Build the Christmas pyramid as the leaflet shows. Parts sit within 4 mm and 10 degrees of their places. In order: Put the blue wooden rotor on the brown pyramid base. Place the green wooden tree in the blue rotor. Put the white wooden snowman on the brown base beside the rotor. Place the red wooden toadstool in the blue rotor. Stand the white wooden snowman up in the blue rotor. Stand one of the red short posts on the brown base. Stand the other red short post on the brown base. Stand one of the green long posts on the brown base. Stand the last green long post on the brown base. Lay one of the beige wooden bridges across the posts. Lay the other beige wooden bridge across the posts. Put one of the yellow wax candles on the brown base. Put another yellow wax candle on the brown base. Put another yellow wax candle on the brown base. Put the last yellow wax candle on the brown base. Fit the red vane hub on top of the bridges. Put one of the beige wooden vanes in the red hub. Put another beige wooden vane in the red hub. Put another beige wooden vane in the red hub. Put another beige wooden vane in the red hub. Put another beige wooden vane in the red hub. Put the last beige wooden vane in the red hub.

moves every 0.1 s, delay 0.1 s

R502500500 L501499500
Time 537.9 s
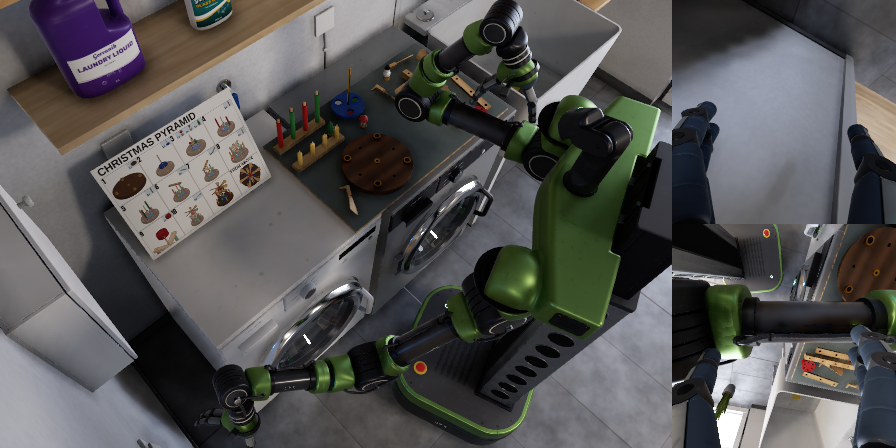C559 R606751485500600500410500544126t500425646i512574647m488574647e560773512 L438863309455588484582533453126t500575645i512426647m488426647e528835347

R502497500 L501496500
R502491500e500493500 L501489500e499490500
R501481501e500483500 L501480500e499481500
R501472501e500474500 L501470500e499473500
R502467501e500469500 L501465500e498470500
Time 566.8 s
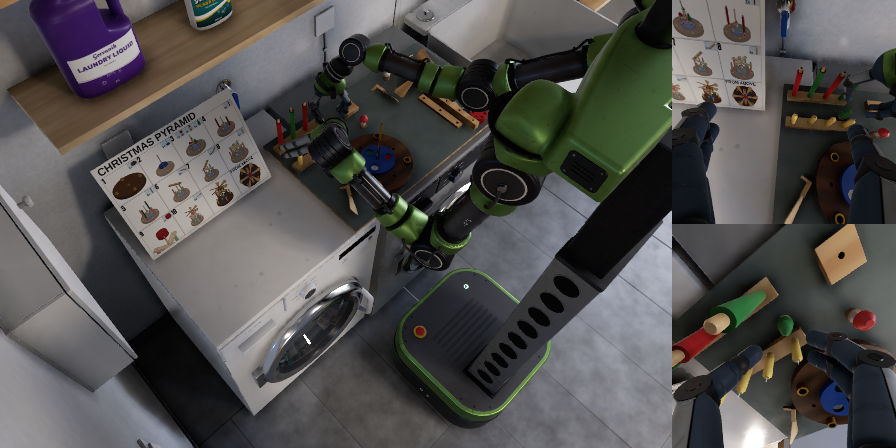C559 R499812533500600499597500525044t500470645i512530646m488531646e595752503 L485776479451571551572500570126t500575645i512426647m488426647e565784406

hold
hold
hold
hold
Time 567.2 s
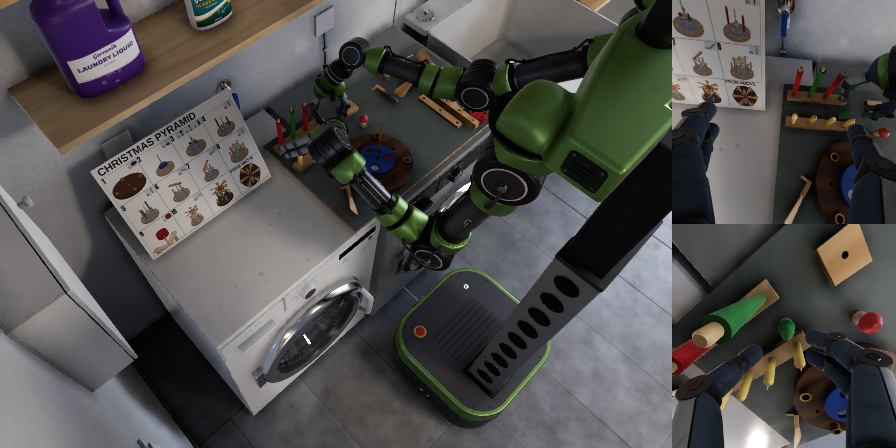C559 R499814533500600499597500524044t500469646i512530647m488530647e595752503 L485776479451571551572500570126t500575645i512426647m488426647e565784406

R502505500t500505500i500495500m500495500
R503512500m500494500
R503520500t500505500i500495500m500494500
R503525500t500505500i500495500m500494500
R502524500t500505500i500495500m500494500
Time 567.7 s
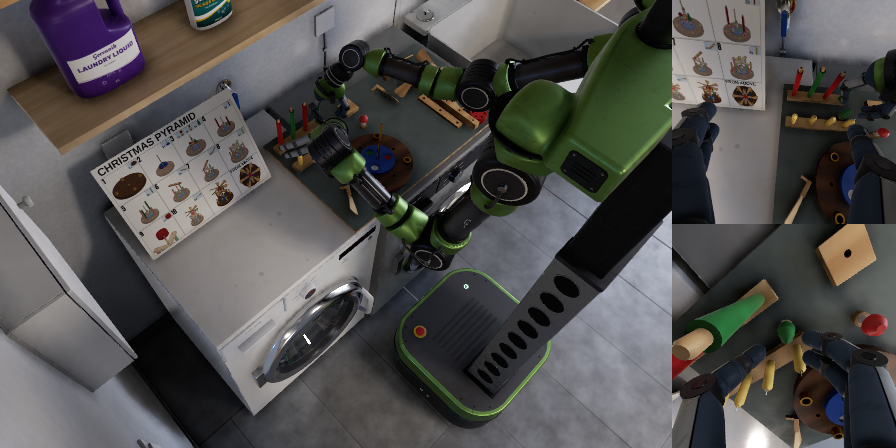C559 R499818533500600499597500524034t500474646i512525647m488525647e595751503 L485776479451571551572500570126t500575645i512426647m488426647e565784406

R502520500t500505500i500495500m500494500
R502513500t500505500i500495500m500494500
R502507499t500505500i500495500m500494500
Rt500505500i500495500m500494500
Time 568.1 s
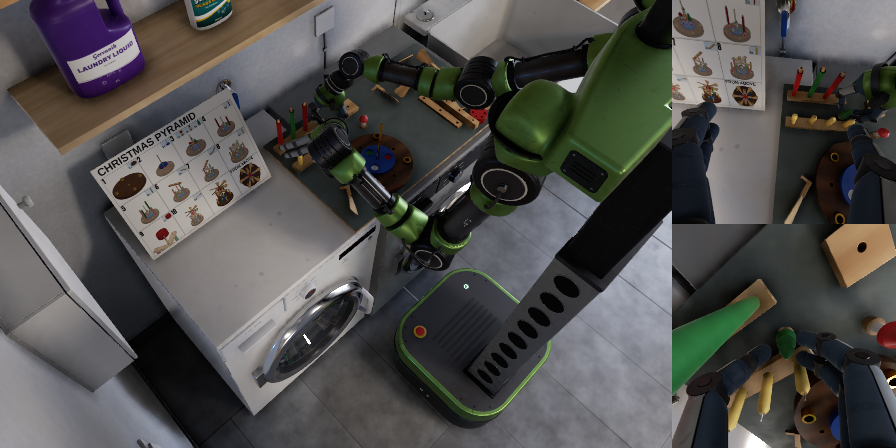C559 R499824533500600499597500524022t500480646i512519647m488518647e594750503 L485776479451571551572500570126t500575645i512426647m488426647e565784406

Rt500505500i500495500m500494500
Rt500505500i500494500m500493500
Rt500505500i500494500m500493500
R502499500t500505500i500494500m500493499
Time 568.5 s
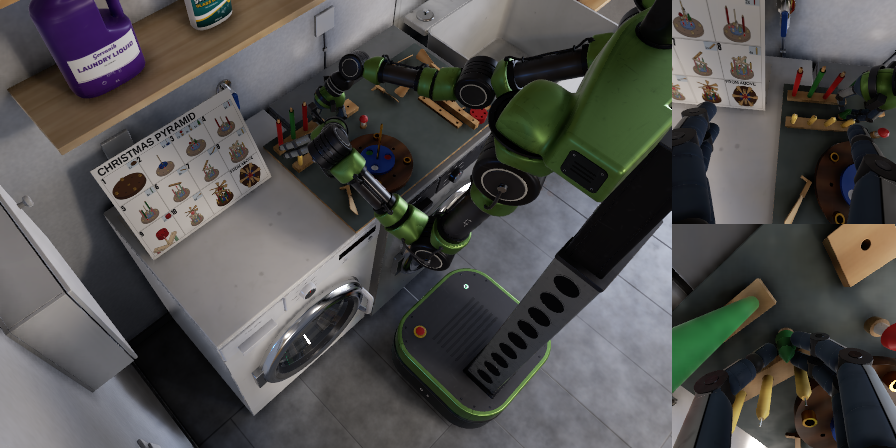C559 R499825533500600499597500524010t500486646i512514647m488511647e594750503 L485776479451571551572500570126t500575645i512426647m488426647e565784406

Rt500501500i500494500m500497499
Rt500503499i500498499m500497499
Rt500507497i500496498m500494498
Rt500511495i500494496m500492496
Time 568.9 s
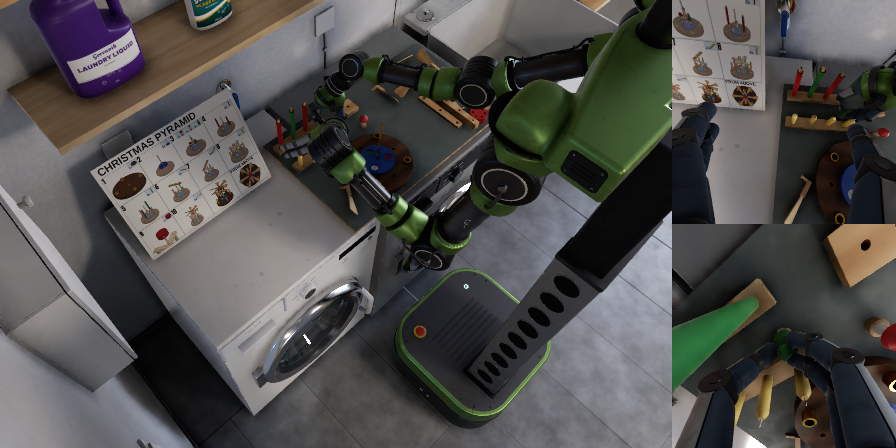C559 R499825533500600500597500524006t500486646i512510648m488509647e594750503 L485776479451571551572500570126t500575645i512426647m488426647e565784406

hold
Ri500492496m500491496
R502497500i500491497m500490496
R502491500t500508497
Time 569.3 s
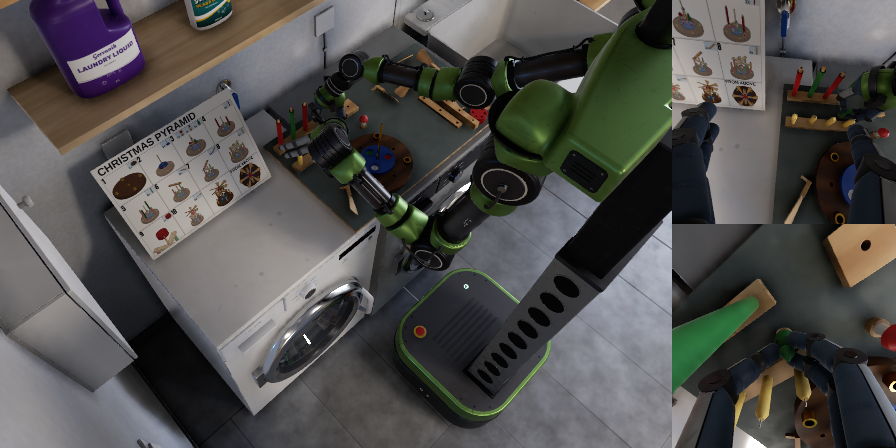C559 R499825533500600499597500524004t500489645i512512647m488509647e594750503 L485776479451571551572500570126t500575645i512426647m488426647e565784406

R504483500500498500500
R513477503500495500500
R525475506500491499500
R541473504499486498500
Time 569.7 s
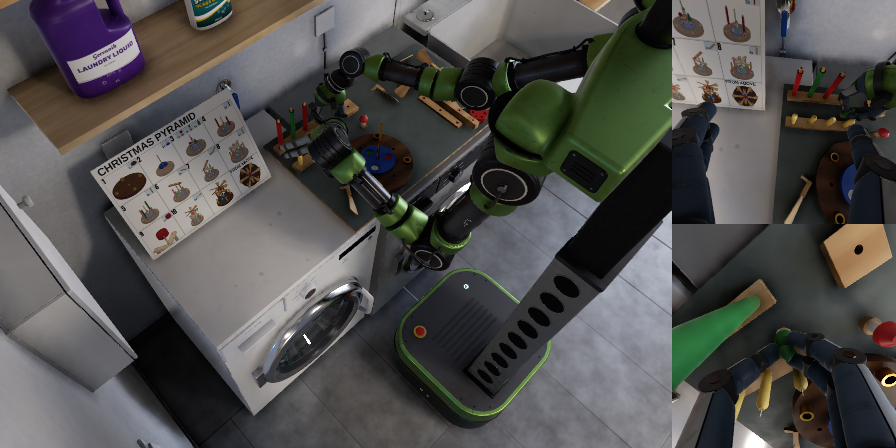C559 R499821533500600500597500525004t500489645i512511647m488508647e595751503 L485776479451571551572500570126t500575645i512426647m488426647e565784406

R551471496499481498500
R556473478498476497500
R554478459498473496500
R547485443498472495500
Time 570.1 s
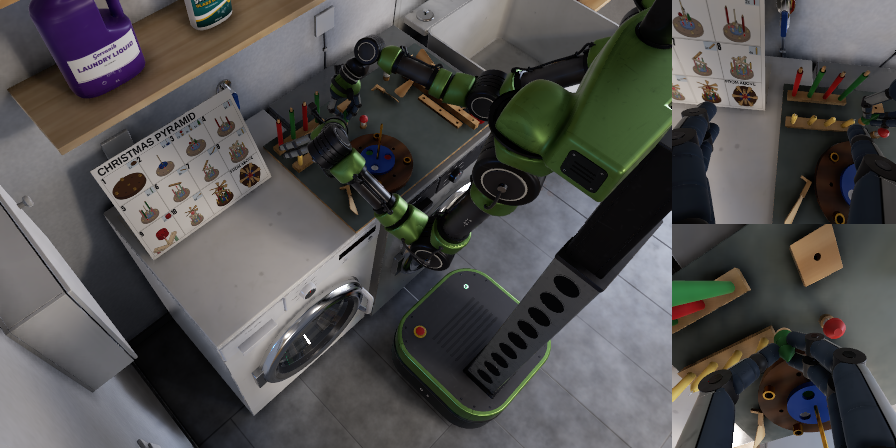C559 R512813533501600499591499541004t500489645i512511647m488508647e605761502 L485776479451571551572500570126t500575645i512426647m488426647e565784406

R539491436498475495500
R530498442499479495500
R521504453499485496500
R513511470499490497500
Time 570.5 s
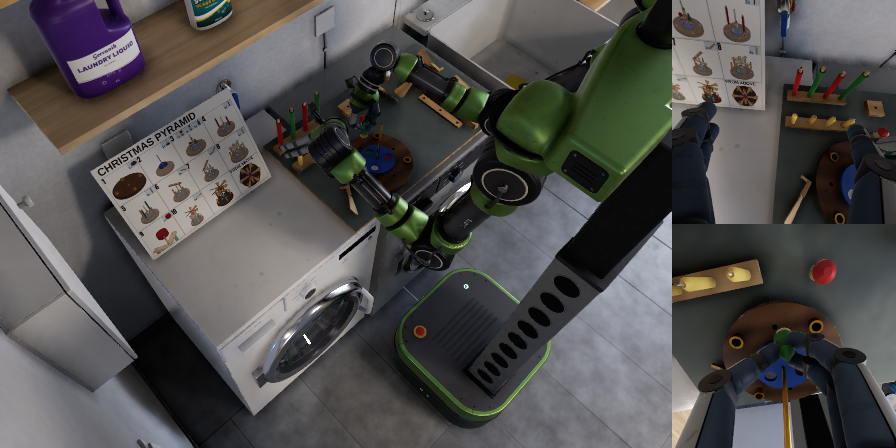C559 R526810514506600499575496566004t500489645i512511647m488508647e615771493 L485776479451571551572500570126t500575645i512426647m488426647e565784406

R507516484
R504514494
hold
hold
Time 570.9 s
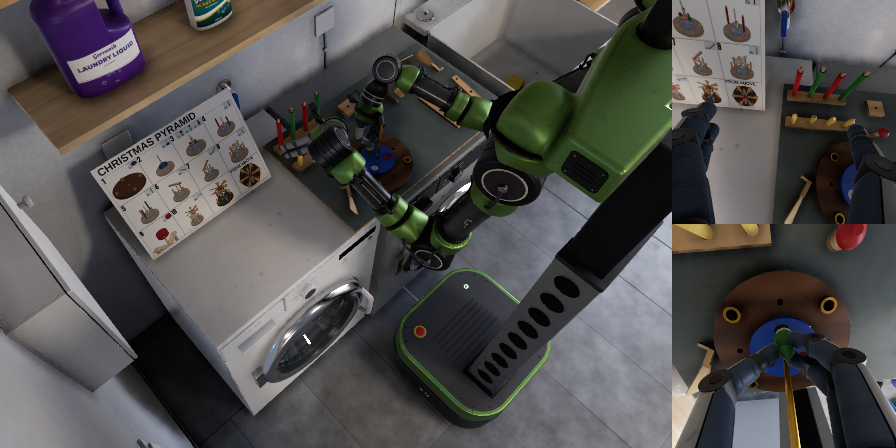C559 R529813509509600499571495570004t500489645i512511647m488508647e616772491 L485776479451571551572500570126t500575645i512426647m488426647e565784406

Ri500490496
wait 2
R501500499500500501500
R501501497502500502500
R501502497
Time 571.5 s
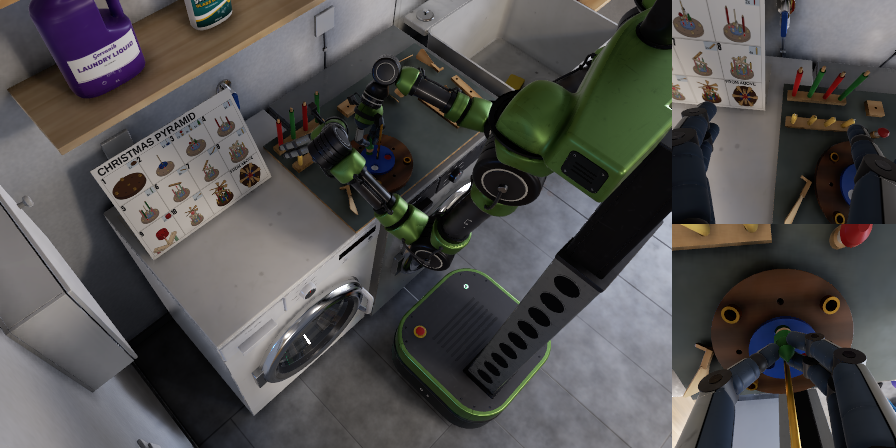C559 R529814509508600499571495571004t500489645i512511647m488508647e616772491 L485776479451571551572500570126t500575645i512426647m488426647e565784406

R501504497
R501505498
R501506499
R501506500
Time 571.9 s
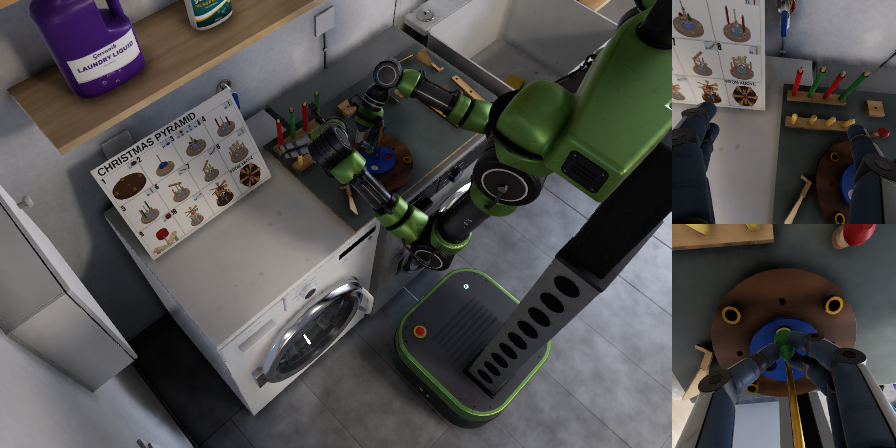C559 R529815508507600500571495571004t500489645i512511647m488508647e617773490 L485776479451571551572500570126t500575645i512426647m488426647e565784406

R501506500
R502505500
hold
hold
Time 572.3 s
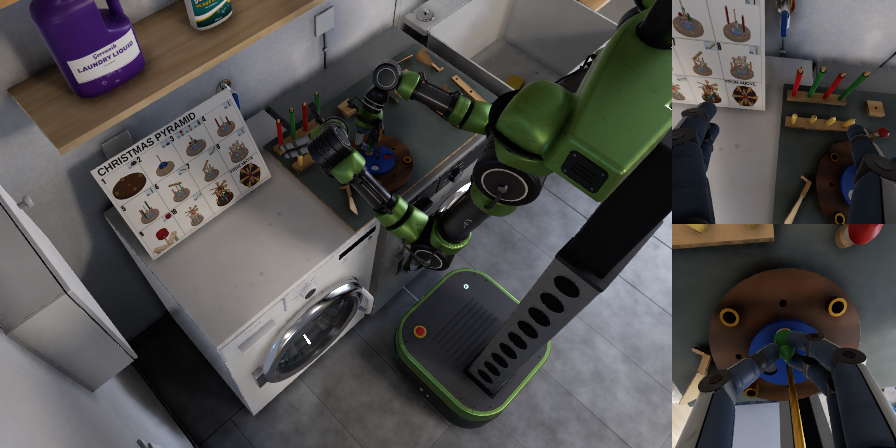C559 R529818508507600500571495571004t500489645i512511647m488508647e618773490 L485776479451571551572500570126t500575645i512426647m488426647e565784406

hold
hold
R501499500t500504499i500495498m500495498
R501498500t500501500i500499500m500499500
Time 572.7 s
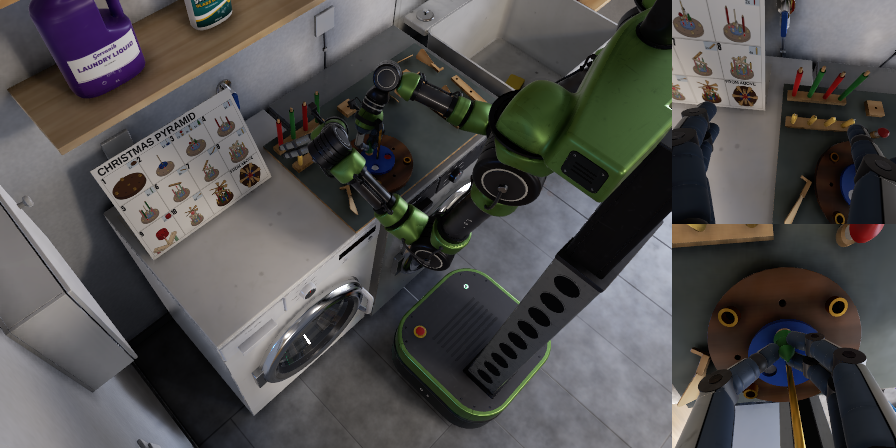C559 R529818508507600500571495571004t500489645i512511647m488508647e618773490 L485776479451571551572500570126t500575645i512426647m488426647e565784406

Rt500499500i500502500m500502500
Rt500497500i500503500m500503500
Rt500496500i500504500m500504500
R501498500t500491500i500508500m500511500
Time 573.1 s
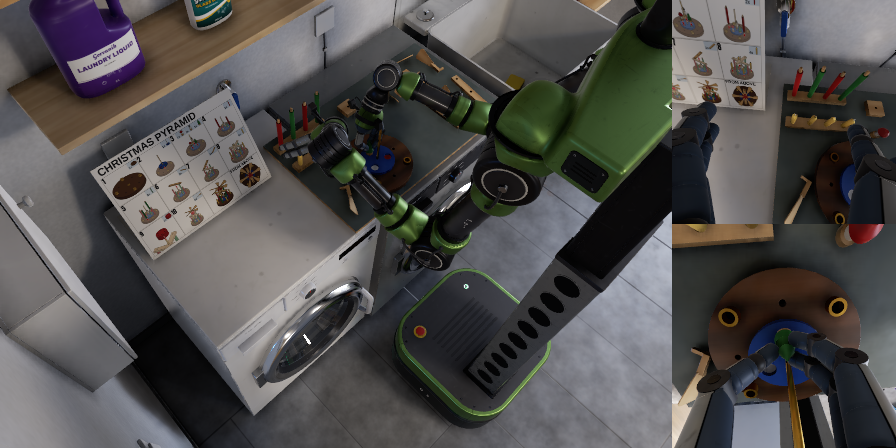C559 R529818508507600500571495571010t500486645i512514647m488511648e618773490 L485776479451571551572500570126t500575645i512426647m488426647e565784406

R501492500t500484500i500515499m500518499
R500484500t500479500i500520499m500522499
R500475499t500485500
R499469500
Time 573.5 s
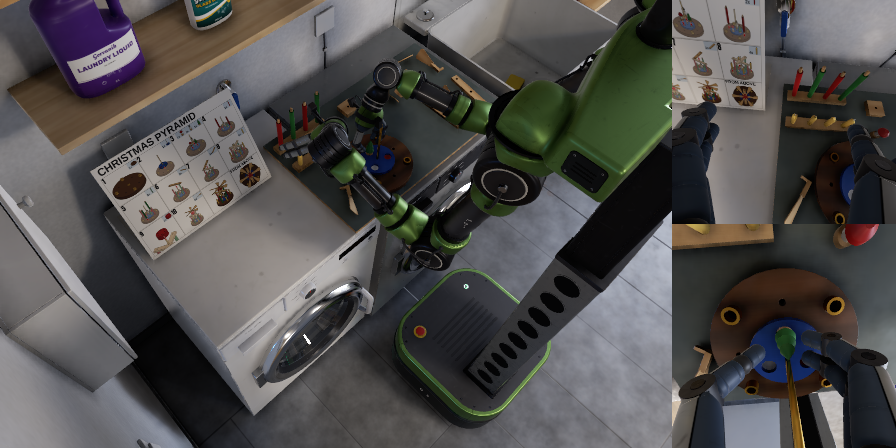C559 R529815508507600500571495571043t500469646i512529647m488529647e617773490 L485776479451571551572500570126t500575645i512426647m488426647e565784406

R501472504501501500500i500504500
R504477512501504500500i500501500
R509485526502510500500
R513491541502517501500
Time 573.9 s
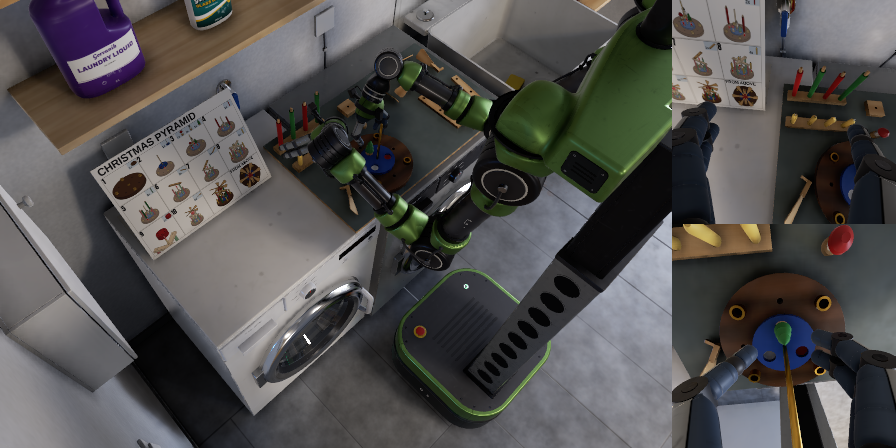C559 R529807510507600501572494569054t500464645i512535646m488535647e616772491 L485776479451571551572500570126t500575645i512426647m488426647e565784406

R517496556503524502500
R520499566504529502500
R521501573504532502500
R521502576505533502500
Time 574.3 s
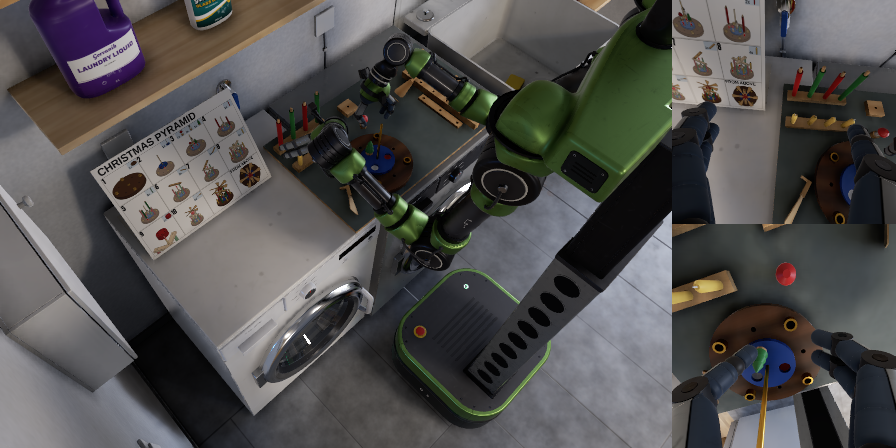C559 R533806526506600502587494549054t500464645i512535646m488535647e618772495 L485776479451571551572500570126t500575645i512426647m488426647e565784406

R520504577505534502500
R519504578505533502500
R518505578505533502500
R517505578505533502500
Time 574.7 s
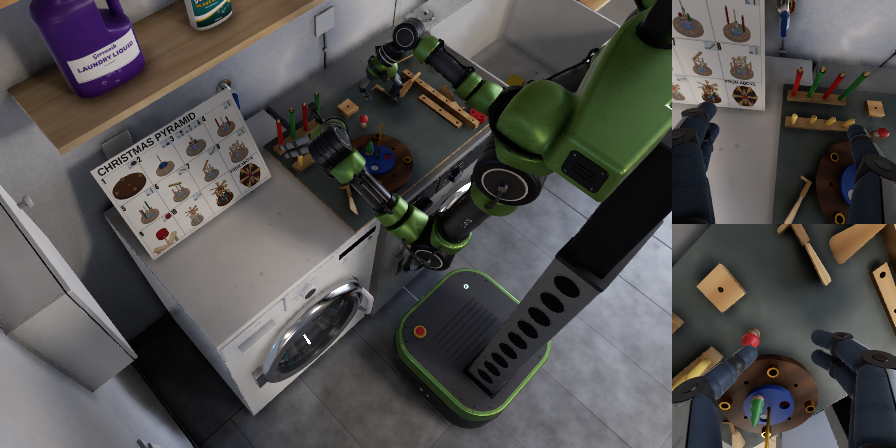C559 R538808553505600505599494512054t500464645i512535646m488535647e621771503 L485776479451571551572500570126t500575645i512426647m488426647e565784406

R516505578506533503500
R515506577506532503500
R513506573506530503500
R512506567505528502500
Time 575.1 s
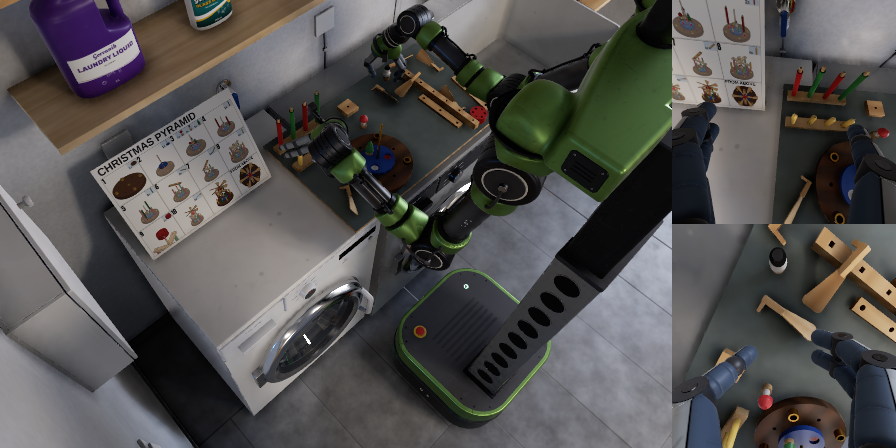C559 R542810577505600508597497477054t500464645i512535646m488535647e620768511 L486776480451571551572500570126t500575645i512426647m488426647e565784406

R510506555504522502500
R507508541503517501500
R505512525
R503514513
